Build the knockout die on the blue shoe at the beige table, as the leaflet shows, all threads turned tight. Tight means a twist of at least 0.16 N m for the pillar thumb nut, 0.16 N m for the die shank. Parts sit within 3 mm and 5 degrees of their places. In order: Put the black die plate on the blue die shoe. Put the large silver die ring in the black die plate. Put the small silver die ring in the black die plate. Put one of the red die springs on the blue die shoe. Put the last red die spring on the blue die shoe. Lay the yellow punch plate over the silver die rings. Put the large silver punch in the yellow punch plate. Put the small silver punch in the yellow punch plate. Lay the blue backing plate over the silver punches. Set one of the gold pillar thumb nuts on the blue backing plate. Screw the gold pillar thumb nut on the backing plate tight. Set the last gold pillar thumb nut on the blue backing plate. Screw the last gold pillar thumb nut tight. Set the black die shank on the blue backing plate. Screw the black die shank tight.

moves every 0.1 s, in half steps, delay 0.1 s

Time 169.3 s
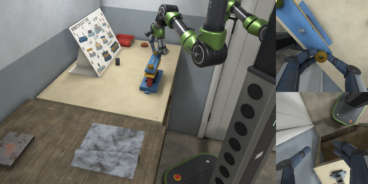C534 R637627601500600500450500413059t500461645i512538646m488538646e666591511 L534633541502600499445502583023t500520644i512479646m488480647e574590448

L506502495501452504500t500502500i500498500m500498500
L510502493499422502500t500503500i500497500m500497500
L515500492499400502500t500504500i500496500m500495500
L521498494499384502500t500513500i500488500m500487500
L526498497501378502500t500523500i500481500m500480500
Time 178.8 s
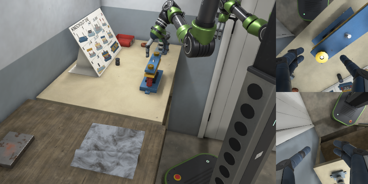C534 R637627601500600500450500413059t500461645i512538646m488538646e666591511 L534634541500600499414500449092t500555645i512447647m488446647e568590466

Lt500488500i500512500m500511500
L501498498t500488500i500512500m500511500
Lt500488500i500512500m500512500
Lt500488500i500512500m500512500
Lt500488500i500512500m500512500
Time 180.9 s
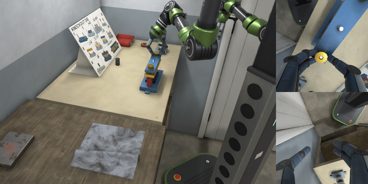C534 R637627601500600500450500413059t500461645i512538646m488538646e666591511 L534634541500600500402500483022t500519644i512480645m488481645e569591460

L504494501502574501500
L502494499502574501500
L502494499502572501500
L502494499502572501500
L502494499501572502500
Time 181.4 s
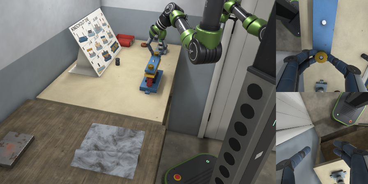C534 R637627601500600500450500413059t500461645i512538646m488538646e666591511 L534634541501600500405501531022t500519644i512480645m488481645e571591452

L502494499501572502500
L502494499502572501500
L502494499502572501500
L502494499502570501500
L502494501502552501500
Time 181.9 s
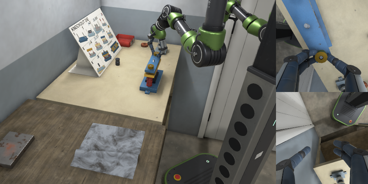C534 R637627601500600500450500413059t500461645i512538646m488538646e666591511 L534634541500600500430501571022t500519644i512480645m488481645e573590447

hold
hold
L501494498502504501500
hold
hold
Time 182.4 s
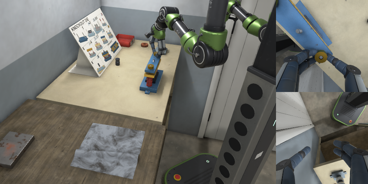C534 R637627601500600500450500413059t500461645i512538646m488538646e666591511 L534634541500600500448500585022t500519644i512480645m488481646e574590446

L501498498500500500500
hold
Li500514495
hold
Lt500484494i500512496m500512496
L502496499t500493498i500505499m500505499
L502494499502498501500t500501500i500499500m500499500
L502494499502492501500t500502500i500498500m500498500
L502496499502484501500t500503500i500497500m500497500
L501498498500454500500t500504500i500497500m500497500
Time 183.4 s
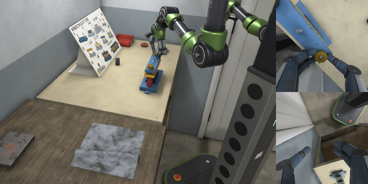C534 R637627601500600500450500413059t500461645i512538646m488538646e666591511 L534634541500600500447500585026t500521644i512478646m488479646e574590446

L501500496498418499500t500506500i500495500m500495500
L501500498498386499500
L499498498500368500500t500504501
L498496499502362501500i500499501
L498498499501360502500m500499501
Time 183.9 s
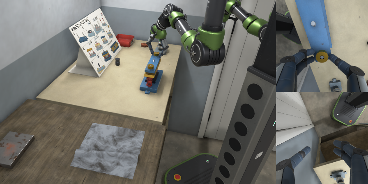C534 R637627601500600500450500413059t500461645i512538646m488538646e666591511 L534634541501600500412501547037t500527645i512472646m488473646e572591450

L501498498499360502500t500501500
L501498498498362501500m500499500
L501496498498394499500
L501496498498436499500
L501498496498472499500
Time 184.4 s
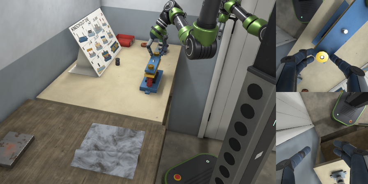C534 R637627601500600500450500413059t500461645i512538646m488538646e666591511 L534634541500600501409500459040t500529645i512472647m488472647e569590464

hold
hold
hold
Lt500498500i500503499m500502500
Lt500490500i500511499m500510500
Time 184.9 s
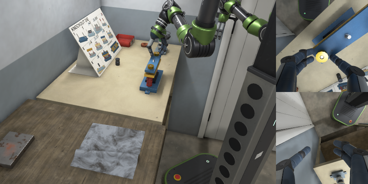C534 R637627601500600500450500413059t500461645i512538646m488538646e666591511 L534634540500600500415500448040t500529645i512472647m488472646e568590466

Lt500489500i500512500m500511500
Lt500492500i500507500m500508500
Lt500497498i500501499m500501499
Lt500488495i500507496m500506497
Lt500480491i500514494m500513495
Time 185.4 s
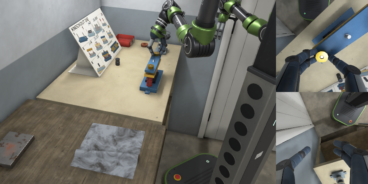C534 R637627601500600500450500413059t500461645i512538646m488538646e666591511 L534634541500600500414500448025t500522646i512480647m488480647e568590466

Lt500480491i500515494m500514495
Lt500479491i500516494m500515495
L502498501500518500500
L502498501500538500500
L502498501500558500500
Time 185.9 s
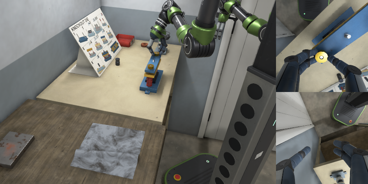C534 R637627601500600500450500413059t500461645i512538646m488538646e666591511 L534634540500600500413500451022t500520644i512481645m488482645e568590466

L502498501500568500500
L502498501499572502500
L502498501501574502500
L502498501501574502500
L502498501502574501500
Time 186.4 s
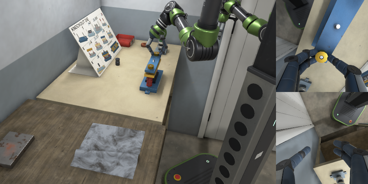C534 R637627601500600500450500413059t500461645i512538646m488538646e666591511 L534634541500600499400500494022t500520644i512481645m488482645e570591459

L502498501502574501500
L502498501502572501500
L502498501502572501500
L502498501502572501500
L502498501502572501500
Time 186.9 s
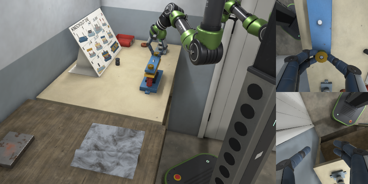C534 R637627601500600500450500413059t500461645i512538646m488538646e666591511 L534634541501600500409501542021t500520644i512481645m488482645e571591452

L502498501502572501500
L502498501502572501500
L502496501502572501500
L502496501501556502500
Lt500480492i500518494
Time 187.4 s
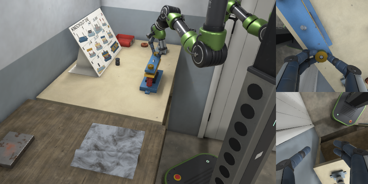C534 R637627601500600500450500413059t500461645i512538646m488538646e666591511 L534634541501600500439501579022t500520644i512480646m488482645e573590447

hold
hold
L501498498500498500500
hold
hold
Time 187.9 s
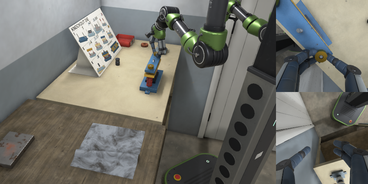C534 R637627601500600500450500413059t500461645i512538646m488538646e666591511 L534634541500600500446500584022t500519644i512480646m488482646e574590446

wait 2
Lt500488496i500513496m500510497
L501498498500500500500t500497499i500503499m500502499
Lt500501500i500499500m500499500
L501496498t500502500i500498500m500498500
L501484498t500503500i500497500m500497500
L493470502t500505500i500495500m500493500
L461468518502488501500t500509501i500492500m500489500
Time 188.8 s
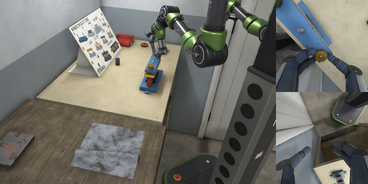C534 R637627601500600500450500413059t500461645i512538646m488538646e666591511 L534633541500600499445501584028t500523644i512476646m488478646e574590447

L424478538502474501500m500491500
L388494555500460500500m500495500
L363506568500452500500
L346510576501448502500t500501500m500518499
L340516578501446502500t500501500m500525498
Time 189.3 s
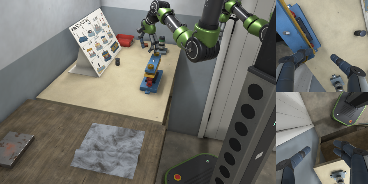C534 R637627601499600500450500413059t500461645i512538646m488538646e666591511 L518630550501600500429501571050t500531645i512469646m488459647e569591459

L344518575501444502500m500507499
L349518572501446502500m500501500
L359532567501448502500
L374552559501454502500m500498501
L408574544499466502500
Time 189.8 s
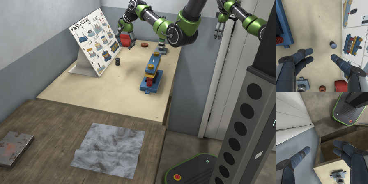C534 R637627601500600500450500413059t500461645i512538646m488538646e666591510 L489635564501600500409501542045t500532645i512469646m488470646e553585483

L443586525499478502500
L474576511
L491558502
L500532500
hold
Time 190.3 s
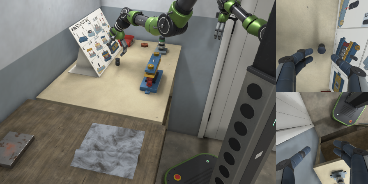C534 R637627601500600500450500413059t500461645i512538646m488538646e666591510 L479649569500600500405501530045t500532645i512469646m488469647e544579494

hold
hold
hold
hold
L501508496t500497500i500504500m500503500
L501516496t500495499m500504499
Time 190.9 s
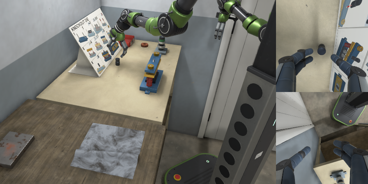C534 R637627601500600500450500413059t500461645i512538646m488538646e666591510 L479651569500600500405500530045t500532645i512469646m488469647e544579494

L500530494t500497500i500503500m500503500
L499536496502500501500t500494499i500504499m500505499
L499538496t500487497i500510498m500510498
L501532498t500501501i500500501m500500501
L501520498m500497501
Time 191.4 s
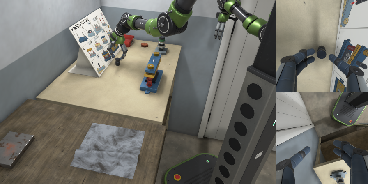C534 R637627601500600500450500413059t500461645i512538646m488538646e666591510 L479656569500600500405500530031t500524644i512475646m488476646e543578495

L502510499t500508502i500495501
hold
hold
hold
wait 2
Lt500496500i500504500m500504500
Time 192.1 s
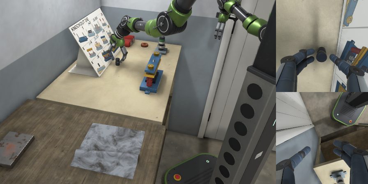C534 R637627601500600500450500413059t500461645i512538646m488538646e666591510 L479659569500600500405500530038t500529646i512473646m488473647e543578495

Lt500488500i500512500m500512500
Lt500488500m500512500
Lt500494500i500504500m500504500
Lt500497499i500502499m500502499
Lt500493497i500505498m500504498
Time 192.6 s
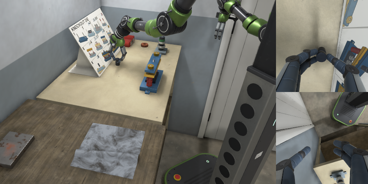C534 R637627601500600500450500413059t500461645i512538646m488538646e666591510 L479659569500600501405500530021t500520646i512481647m488482647e543578495

Lt500489495i500509497m500508497
hold
Lt500490496i500510497m500509497
Lt500492498i500509498m500508498
Lt500494498i500507498m500506498
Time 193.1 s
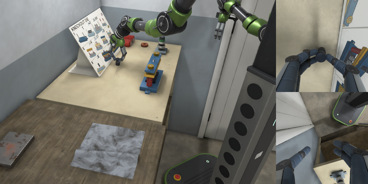C534 R637627601500600500450500413059t500461645i512538646m488538646e666591510 L479659569500600500405500530018t500517644i512481646m488483646e543578495

hold
hold
hold
hold
L501496498
hold
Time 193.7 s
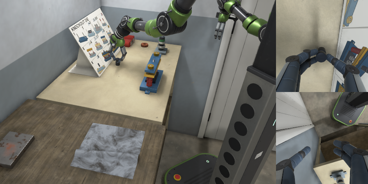C534 R637627601500600500450500413059t500461645i512538646m488538646e666591510 L479659569500600500405500530018t500518645i512482646m488483646e543578495

hold
hold
L501480498
L503462497
L511428491500496500500
L523400478500490500500
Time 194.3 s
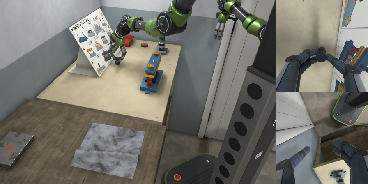C534 R637627601500600500450500413059t500461645i512538646m488538646e666591510 L479657569500600501405500530018t500518645i512482646m488483646e543578495

L546388455501480498500t500492497i500508497m500506498
L570388433501472498500t500491497i500509497m500507498
L594404415499462496500t500490497m500508498
L606420402499456496500
L613434393499452496500
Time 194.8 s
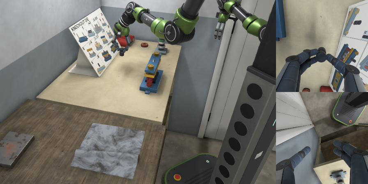C534 R637627601500600500450500413059t500461645i512538646m488538646e666591510 L487638561500600501401500517018t500518645i512482646m488483646e552585484

L616444390499450498500m500508497
L618448389499450498500
L618448389497450495500
L618450389497450495500
L613454392497450495500
